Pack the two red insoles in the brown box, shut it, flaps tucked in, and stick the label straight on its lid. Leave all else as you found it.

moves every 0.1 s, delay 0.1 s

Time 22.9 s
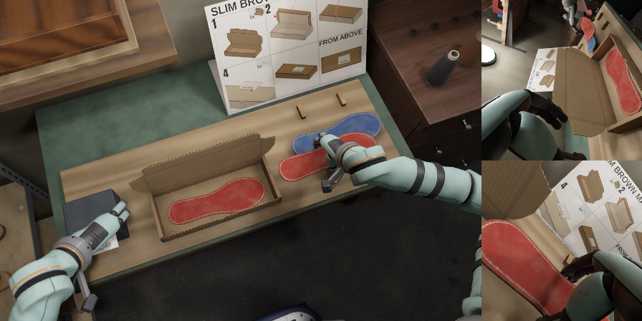C567 R544722341500600500467500595051t513507605i518571606m503571606e624688303 L436692298486591539433521428043t513489604i518433605m504433605e408689202

R449500484
R450500484
R450500483
R450499483
R450499484
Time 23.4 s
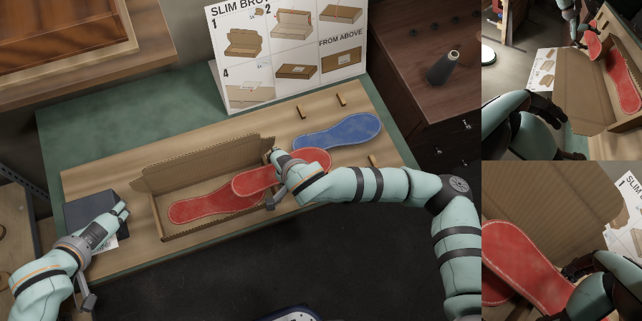C567 R515723332501600500467501595051t513507605i518571606m503571606e597691309 L436692298486591539433521428043t513489604i518433605m504433605e408689202

R450500484
R450501484
R451500484
R454499485
R461500487
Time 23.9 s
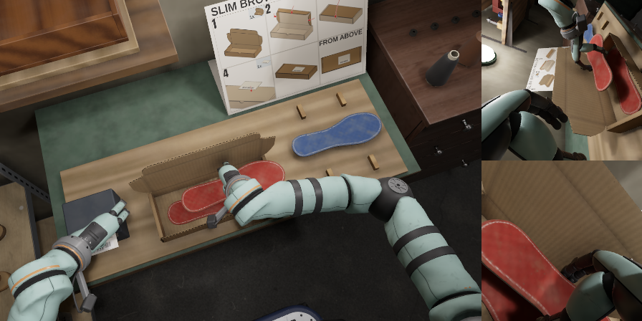C567 R487724324501600499467501595051t513507605i518571606m503571606e569691306 L436693298486591539433521428043t513489604i518433605m504433605e408689202

R478499492
R494498497
hold
hold
hold
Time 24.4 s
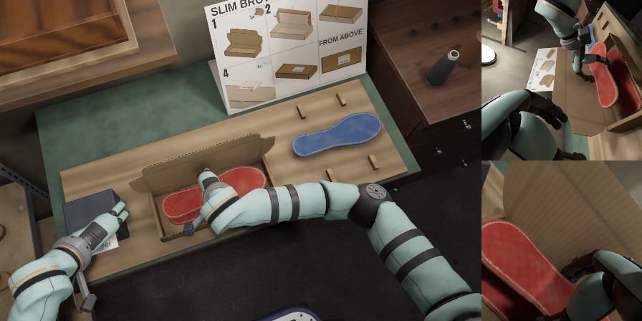C567 R481724322500600500467500594051t513507605i518571606m503571606e563690304 L436692298486591539433521428043t513489604i518433605m504433605e408689202

hold
R501510500
R502521500
R502523500
R502522499t501505500m500498499
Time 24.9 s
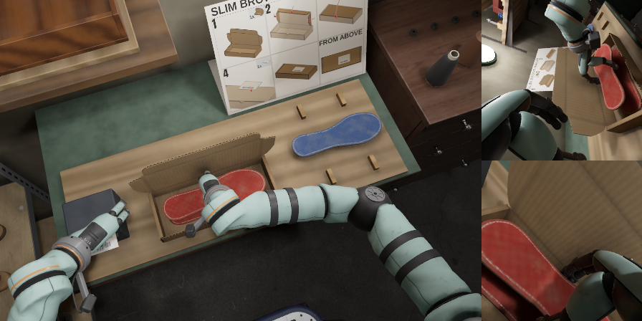C567 R481732322500600500467500594051t513507605i518571606m503571606e564694303 L436693298486591539433521428043t513489604i518433605m504433605e408689202

R502518499
R502512499t501504500
R501505499t500501500i500499500m500500501
Rt499499500i500501500m500501501
Rt499498500i500502500m500502500
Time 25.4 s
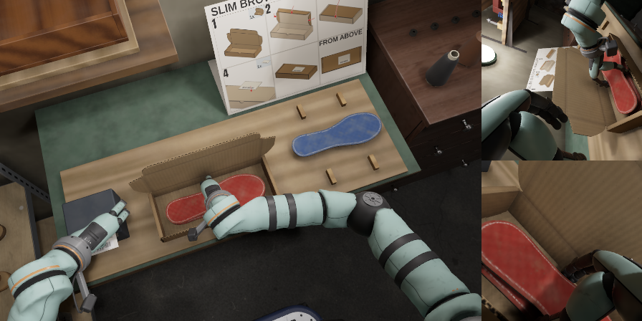C567 R481738322500600500467500594052t513507605i518571606m503571606e564697302 L436693298486591540433521428043t513489604i518433605m504433605e408689202

Rt500498500i500502500m500503500
Rt500497500i500503500m500503500
Rt500495500i500505500m500507500
Rm500505500
Ri500503500
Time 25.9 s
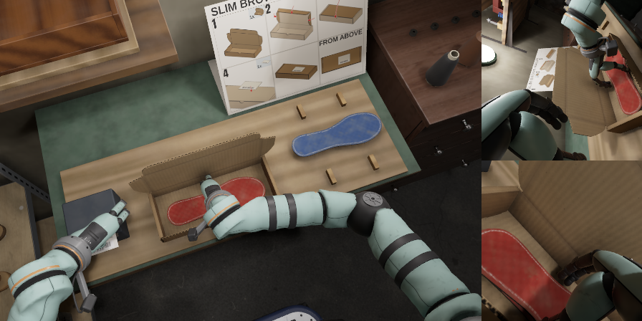C567 R481738322500600500467500594063t513502605i518577606m503578606e564697302 L436693298486591540433521428043t513489604i518433605m504433605e408689202

hold
hold
Rt500499500
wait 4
R502499500
hold
hold
hold
R501484499501497500500
R502470499502494500500t500501500i500499500m500498500
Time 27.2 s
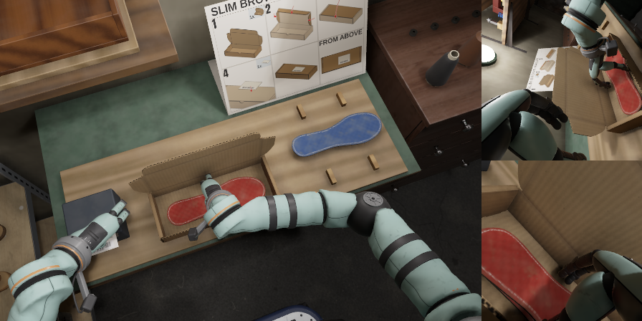C567 R481738322500600500467500594065t513500605i518578606m503578606e565696302 L436693298486591539433521428043t513489604i518433605m504433605e408689202

R505465500502491500500t500506500i500493500m500492500
R507466500502487500500t500510500i500490500m500490500
R511472500503485500500t500509500m500495500
R515479501503483500500t500502500i500497500m500496500
R517483501503482499500t500502500i500498500
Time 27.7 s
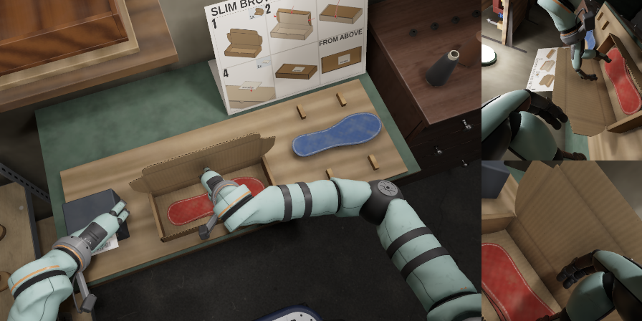C567 R485721323500600505446495584048t513509605i518569606m503570606e573690308 L436693298486591540433521429043t513489604i518433605m504433605e408689202

R517486500503482499500t500499499m500499499e525492508
R517487501503483500500t500504499i500496499m500498499
R517487501503483500500t500502500i500500499m500499500
R517487501503482499500i500501500
R516487501503482499500
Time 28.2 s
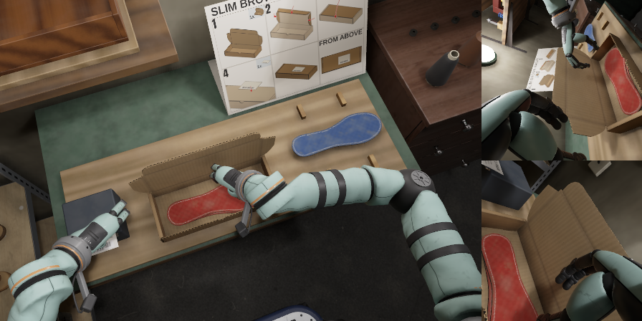C567 R493714323498599511421491560043t513511604i518566605m503567605e587687311 L436693298486591540433521429043t513489604i518433605m504433605e408689202

R516487502503482500500
R516488502503482500500
R516488502503483499500
R515488502503482499500 L502498500500501500500
R514488503503482500500 L503499503500507501500
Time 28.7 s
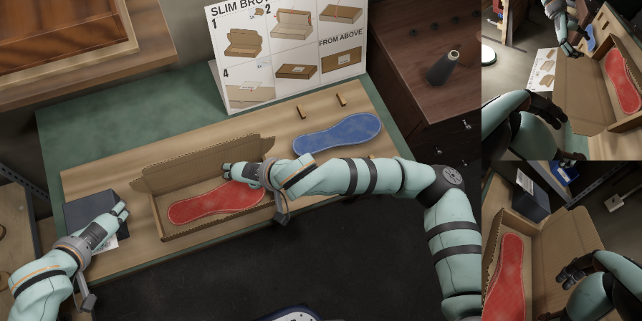C567 R502708325494598517405489529044t513511605i518568605m503567606e599684312 L436692298486591540433521429043t513489604i518433605m504433605e408689202

R513488504503482500500 L504500508500514503500
R513489504503482499500 L504500510499516503500
R513489505503483499500 L505500510498517503500
R512489505503483500500 L505500510499517503500
R511489505504482500500 L505500510499516503500
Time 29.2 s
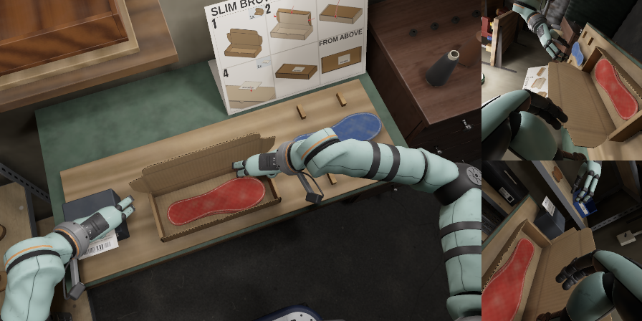C567 R508702328489597520401489494044t513511605i518568605m503567606e606681311 L438693303493591541415516449043t513489604i518433605m504433605e410689212

R511490505504482499500 L505500510499516503500
R511490505503482499500 L505500510499517503500
R510491506503482500500 L505500510499517503500
R509492508504482500500 L504500510499516504500
R508493509504482499500 L504500510499516504500
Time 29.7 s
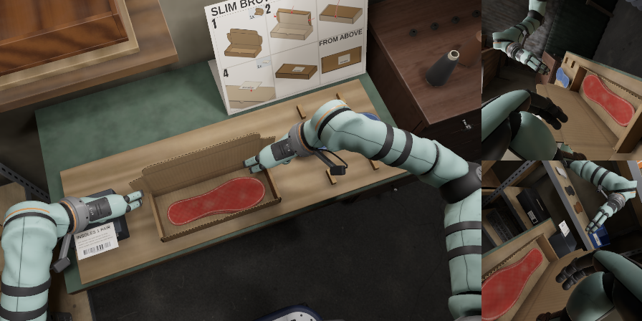C567 R513697331481596521409491460044t513511605i518568605m503567606e606680311 L440694309501592540403510479043t513489604i518433605m504433605e413686225

R507494509503482499500 L505500510499516503500
R505495511503483500500 L505500510499516503500
R504497513504483500500 L505500511499516504500
R503499514504482499500 L504500511499516504500
R502500515504482499500 L504499510499516503500
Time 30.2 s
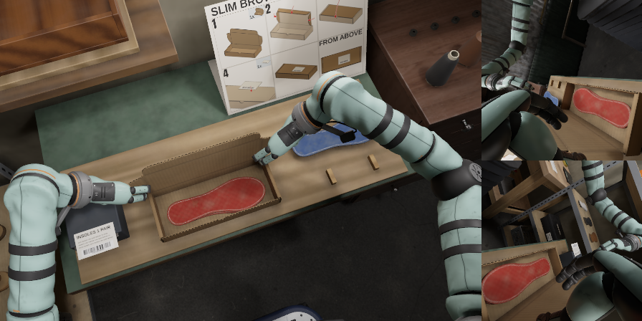C567 R516695338475595520428495431044t513511605i518568605m503567606e599677313 L443695315508593536401504510043t513489604i518433605m504433605e420681239

R501500514504484499500 L505499509499516503500
R501500512503486499500 L505500508499515504500
R501499506502492500500 L503499505499509503500
R501498501501498500500
hold
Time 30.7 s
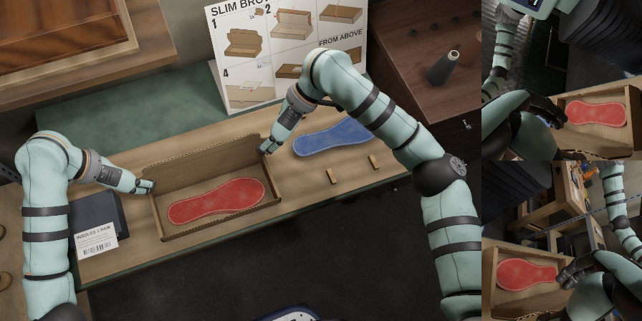C567 R516696345470594518447499415044t513511605i518568605m503567606e592675314 L444696320512594532406500534043t513489604i518433605m504433605e425675248

hold
hold
hold
R500499499
R500499499
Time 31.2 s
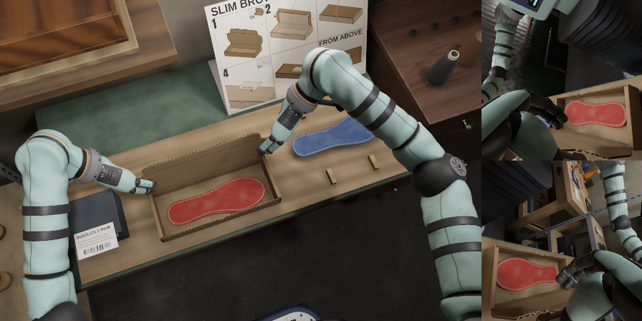C567 R516696345471594518447500415044t513511605i518568605m503567606e592674314 L444696320511594532406500534043t513489604i518433605m504433605e425675248

hold
hold
R498508501500501500500 L502508502500499500500
R495517503500502500500 L504517505500498500500
R494519503 L504519506
R494518503 L503518506
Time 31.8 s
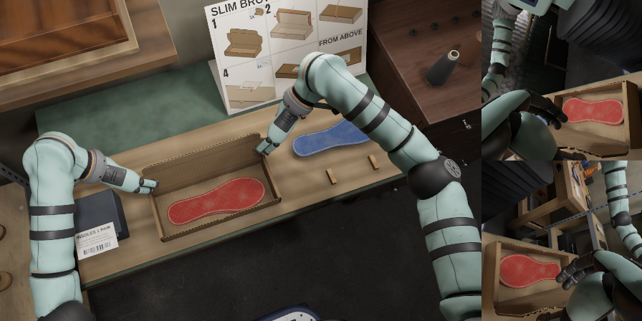C567 R514702346471594518445499416044t513511605i518568605m503567606e590678313 L445702322511594532405500532043t513489604i518433605m504433605e427679249

R495517502 L502517505
R496515501501501500500 L503514504500499500500
R498508500501505500500 L503507502500494500500
R499501499500510500500 L503501499501490500500
R500498498500512500500 L502499498501488500500
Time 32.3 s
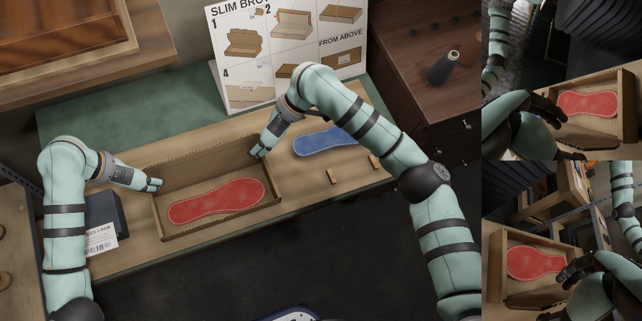C567 R512709348473594521439500421044t513511605i518568605m503567606e589682312 L446709325509594533403500524043t513489604i518433605m504433605e428683248

R501498497500512500500t499502500i500498500m500498500 L501498498500488500500t500499500
R502498496500513500500t500504500i500497500 L501498496500488500500t500495500i500503500m500502500
R503499496500513501500t500502500i500498500m500498500 L501498495500487500500t500497500i500502500
R503498496500513501500t500504500i500498500 L501499495500487500500t500495500i500503500
R502498495500513500500t501513498i500492499m500494499 L502499495501487500500t502485498i500509499m500506499
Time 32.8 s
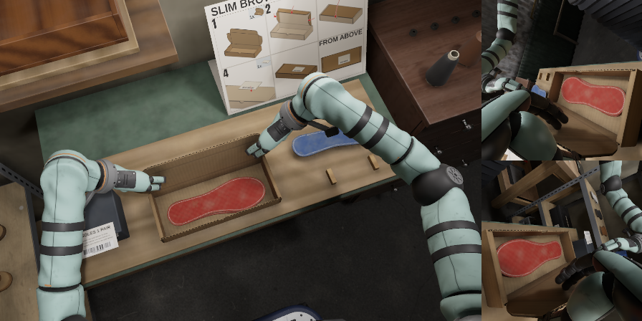C567 R512709346479594527421500438040t511513605i518565605m504567606e597684312 L446709323500594534400500500040t511486604i518435605m504433606e424687242

R501498495500513500500t503523494i499486497m500490497 L502498495501487500500t503475494i500516497m500510498
R500499495500513500500t504527492i499484496m500488497 L503498496500487500500t504473492i499517496m500512497
R500499495500511500500 L504499497500489500500t504475491i499513496m499513497
R499498495500508501500t504523492i500491497m499489498 L505498497500492499500t504478492i500509497m499511497
R498498495500507501500t503519493i500493498m499491498 L505498498500493499500m500508499
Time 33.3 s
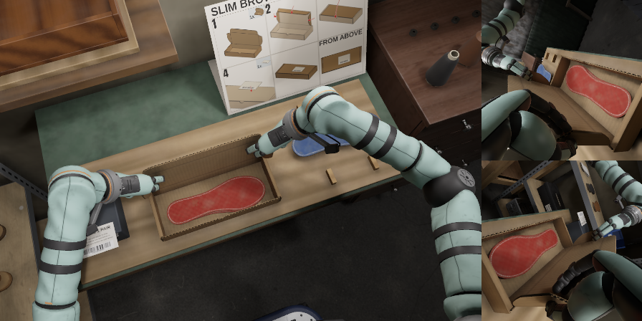C567 R513709345485594531410500457007t513532601i517547601m504555603e602685311 L447709321493594533402500479003t514467600i517455601m504446603e421690236

R498498496500507500500i500494499m500493499 L505498498500493500500t502487495i500504499
R498498496500505500500t502514495i500494499m500494500 L505498498500495500500t501488496
R498498496500503500500t502516494i500492498 L504499498500497500500t501485494i499507498m500504500
R499498497500503500500t502517493i500491497m500496500 L503499499500497500500
R499498498500503500500t502516494 L503499499500497500500t502484494i500509497
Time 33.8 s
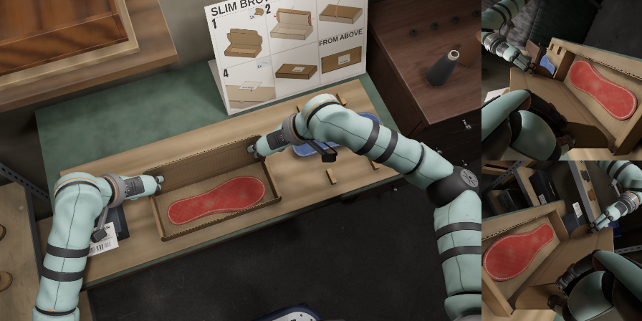C567 R513709344488594532406500466000t513534602i517545602m504548603e603685311 L448709321489594533405500469000t513466601i516455602m504451603e420690234

R499498498500502500500t501513495i500494498m500498500 L503498499500498500500t501487495i500508497
Rt501509497i500497499m500501501 Lt501489496i500506498m499500501
Rt501506498i500499500m500502501 Lt501492497i500502499m499498501
Rt501508497 Lt501490496i501504498
R500499498t502517493i499493497m500499500 Lt503481492i500510496m500501500
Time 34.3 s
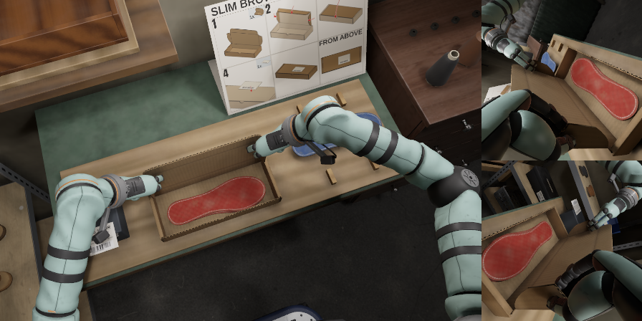C567 R512709343489594532405500468001t513532603i518545603m504548604e603684311 L448709321488594532406500467001t513467602i517455603m503452603e419690234

Rt503522489i499489494m500496498 L502499499t503479490i500511495m500502499
Lt503478489i500512494m500504499
R500498498t503522489i500487494m500496499 Lt503478489i500513494
Rt503522489m500499500
Lt504476488i495510495
Ri502488494m500496498
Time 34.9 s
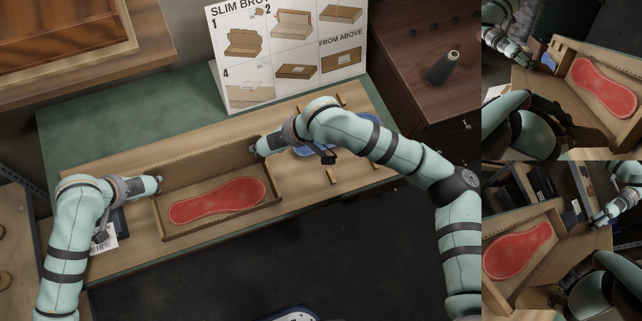C567 R513709343489594532405500468000t513534602i514544603m504545603e603685311 L448709321488594532406500467000t513467603i522458602m504452604e419691234

hold
L503498499i498512494m500501500
hold
hold
hold
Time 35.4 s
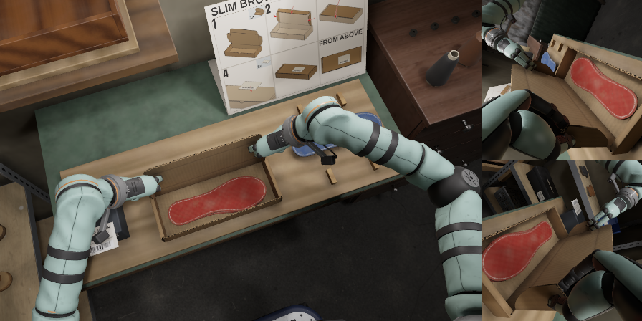C567 R513709343489594532405500468000t513534602i514544603m504544603e603685311 L448709321488594532406500467000t513466603i519456603m503454603e419691234

R501500496503501501500 L502500496503500501500
R503502493507502503500t503522489i502488494m500498499 L503502492507498502500e500514489
R503503488511504505500 L506504488511496503500
R503505484515505506500 L508506485515495504500t505477488i497513493
R504508482517503506500 L508508484517497505500
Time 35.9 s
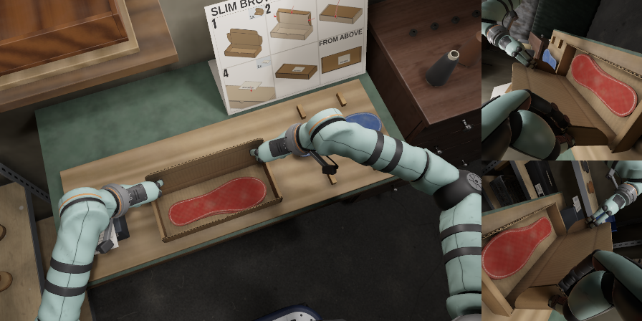C567 R514711341486588545404499473000t512534602i514544603m504544603e610689308 L449710318483589543407501462000t512466603i519456603m503454604e418698224

R504509483517500506500 L508510485518500506500
R504511484517499506500 L507512486518501506500
R504513485517499506500e511533480 L507513486517501506500
R503514486518500506500i502487494m500499500 L506515487517500506500t506476487i496513492
R503515487518500506500 L505516489517500506500
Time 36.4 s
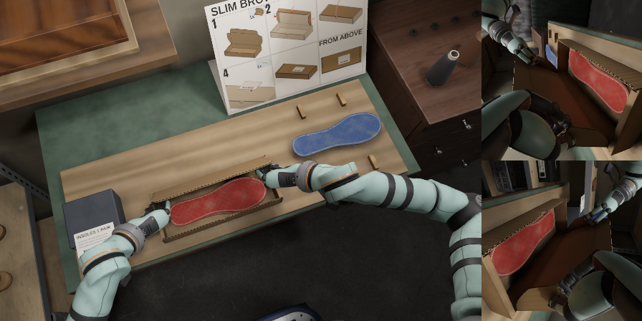C567 R516716333478567571404496473000t512534602i515544603m504544603e618705298 L452715310474567570408504462000t513466603i521457603m504454603e423715207

R502516489517499506500 L505516490517501506500t507476487i497513493m500500501e525532470
R501517490517499506500i496491495 L505516491517501506500i500512494e527529470
R501518491517500506500 L504517493517500506500e524523472
R501517493516500505500t505525488 L503517494516500506500e520517475
R501515495514500504500i498489495 L502515495514500505500t507478488i502512495m500505497
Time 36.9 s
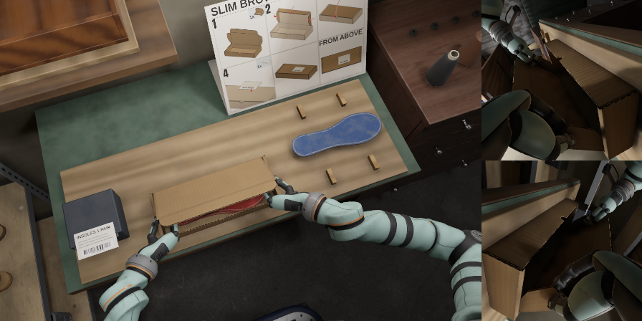C567 R518723328471538588404493471000t511533603i518544603m504544603e622721281 L453723305469538587407506464000t512465603i514456603m504454604e435728191

R501513496513500504500t505523488i499487494 L501513496513500504500
R501512497511500504500 L501512497511500504500
R500509498508500503500 L501509498508500503500i500514493m500504498
R500505499505500501500 L501505499
L500502499501500501500
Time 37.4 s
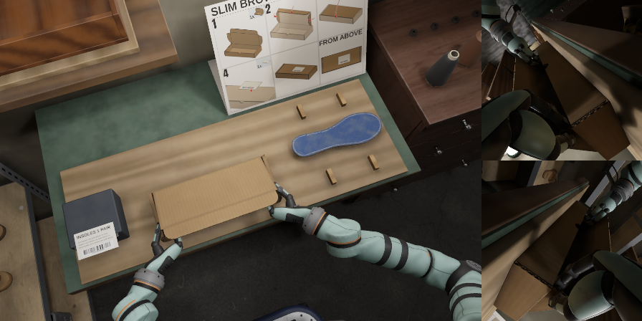C567 R519728327469518593405493470000t512534603i519544604m504545604e623729270 L453728304467518593407507465000t513465602i518455604m503455604e436728184

R499501499 Lt507478488i499515492m500503498
hold
R500499499500500500500t506522488i497487493 L501500500
Li501513493
hold
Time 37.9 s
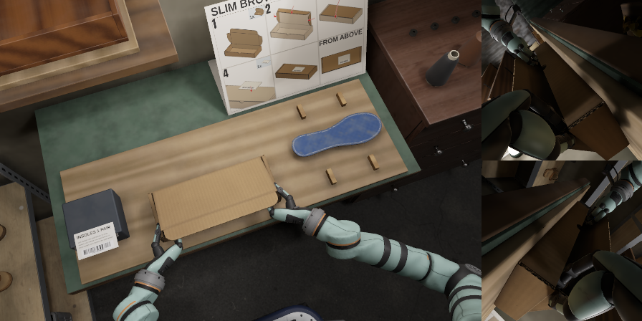C567 R519728327468517593405493469000t512535602i519544603m504546604e623729270 L453728304466517593407507465000t512465602i515455603m503454603e436728184

hold
R500499499500500500500 Li497515492m501502499
hold
hold
Lt508477488
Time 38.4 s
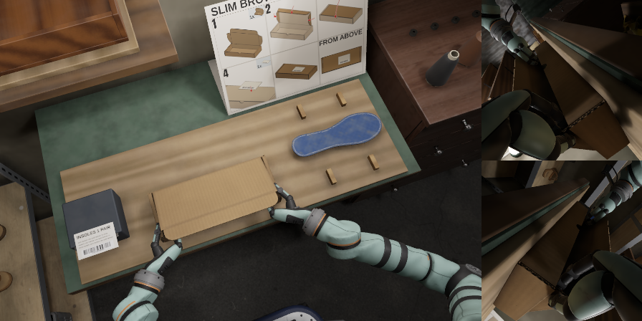C567 R519728327468517593405493469000t512535602i518544603m504546604e623729269 L453728304466517593407507465000t513466603i519456603m504454603e436728184

Rt506521489
Rt503511496i499493497m500499500
Rt500499500i500501500m500501500
Lt508477487m499501500
Rt500499500i500502500m500502500
Rt501499499i500503500m500503500
Rt501499499i500504500m500505500
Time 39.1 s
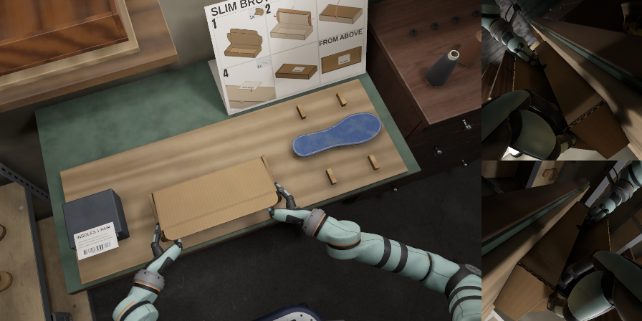C567 R519728327468517593405493469003t512531603i518546604m504547604e623729269 L453728304466517593407507465000t513465602i519456603m504454604e436728184

Rt501494500i500506501m500509501 Li498516491
R501498500t501493501i500506501m500510502
Rt501493502i500505502m500509502
Rt500497501i500504501
R503498492500500499500 Li500515492
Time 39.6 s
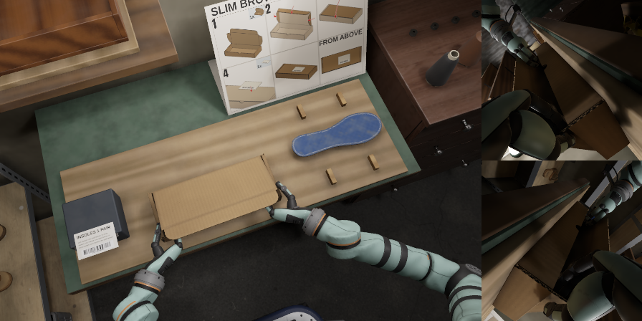C567 R519728327468517593405493469020t513523604i518554605m504558605e623729270 L453728304466517593407507465000t513465602i517456603m503453604e436728184

R508497481m499502501
R516495479499501500500m500498500
R526494485497502500500t500499500i500502500m500498500
R533491495495504499500t500493500i500507500m500504499 Lt509477487i501514493m500501500
R536487503492506498500t500488500i500513500m500510499
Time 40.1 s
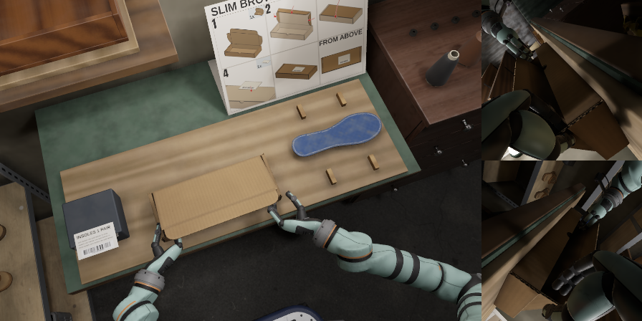C567 R528726319471521593404493472022t512522604i518556605m504558606e633726263 L453728304467517593407507465000t512465602i515456603m503453604e436728184

R525481508489509498500t500484500i500516500m500515500 Li500515492
R508474509487510497500t500482500i500517500m500517500 Li498517490
R495471508485511497500t500483500i500518500m500518500
R488472507485511497500i500510500m500513500
R485476507486511497500t500491500i500507500 Li499516491
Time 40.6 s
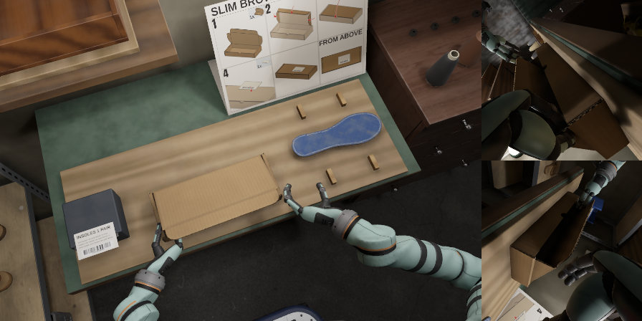C567 R535715323488544589401493490071t512499605i518583606m503581605e626722276 L454728304467517593407507465000t513465602i517456603m503453605e436728184

R482482507486511497500
R479487507485511497500
R476491507485510496500
R473495507486510496500
R472497507486511497500
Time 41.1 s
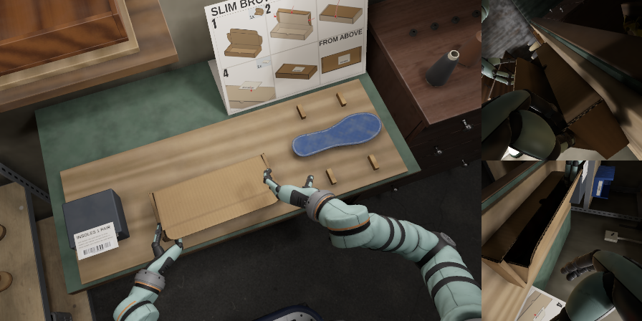C567 R524709327508567574401500511080t512492604i518586605m503586605e597722289 L453728304467517593407507465000t513465602i518456603m503452605e436728184

R473497507486511497500
R473497507486511497500
R473499507486510497500e460482509
R474502507486510497500e471474515
R475504508486511497500e479470517
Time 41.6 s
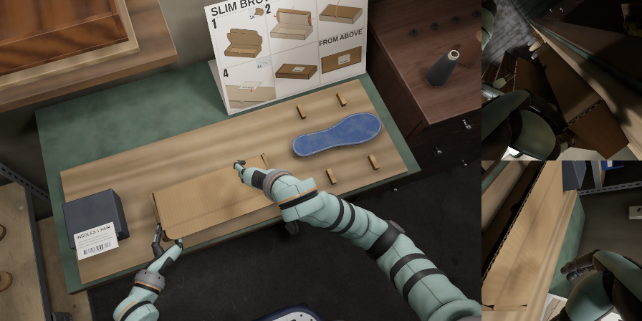C567 R508710331526583549405512530080t512492604i518586605m503586605e573713295 L453728304467517593407507465000t513465602i518456603m503452605e436728184

R476506508486511498500e482468517
R477509508486510498500e484468515
R477512509485510498500e483467512
R478513510485511498500e480467508 Lt510477486m500501500
R478514511486511498500e475472501
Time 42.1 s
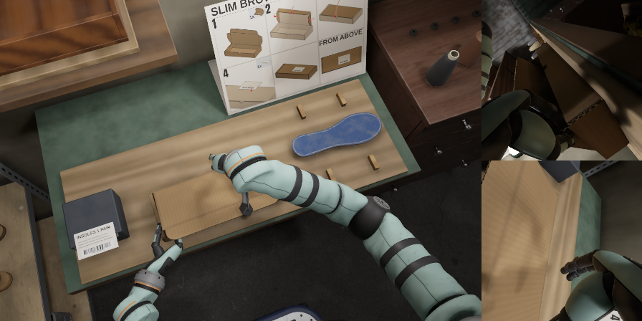C567 R494715334539590517414529543080t512492604i518586605m503586605e561694302 L453728304467517593407507465000t513465602i518456603m503452605e436728184

R482516509488509499500
R487519506491507500500
R493520504495504500500
R499520501
R503516497
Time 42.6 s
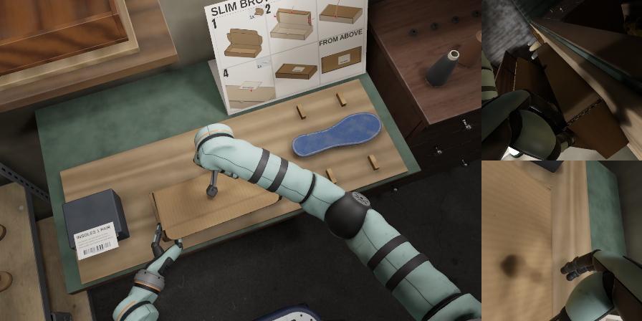C567 R486725337543590496422540548080t512492604i518586605m503586605e552689299 L453728304467517593407507465000t513464602i518455603m504452605e436728184

R504509494
R504504494500500501500
hold
Rt502500500
Rt503500500
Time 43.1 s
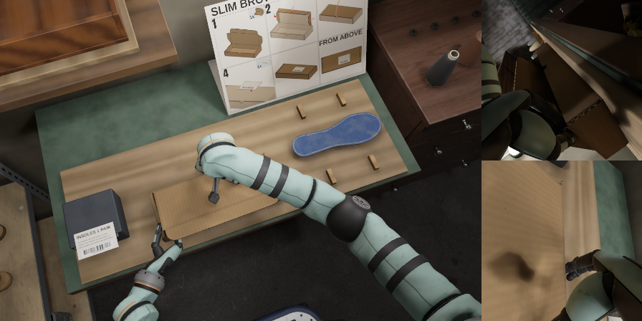C567 R487729335543590496421539548080t511492604i518586605m503586605e553692298 L453729304467517593406507465000t514464602i518455603m504452605e436728184

Lt509478488m500501500
Rt504500500 Lt505489495i499508496
Lt500501500i500499500m500499500
hold
Rt504500501 Lt501501500i500499500m500498500
Rt504501500 Lt501501500i500498500m500497500
Rt504501500 Lt501503500i500497500m500496500
Rt504502500 Lt500508501i500492501m500495500
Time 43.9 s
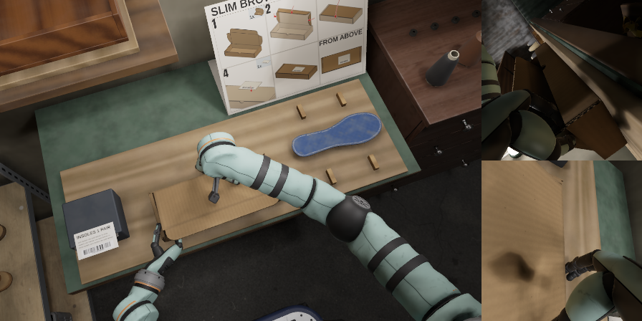C567 R487729335543590496421539548080t512491603i518586605m503586605e553692298 L453729304467517593407507465003t513467602i518452604m504449605e436728184

Lt500508501m500496500
Rt504503501 Lt499507501i500496501
Rt504504501 Lt499504502i500498501
Rt504505501 L505497490
L510494474
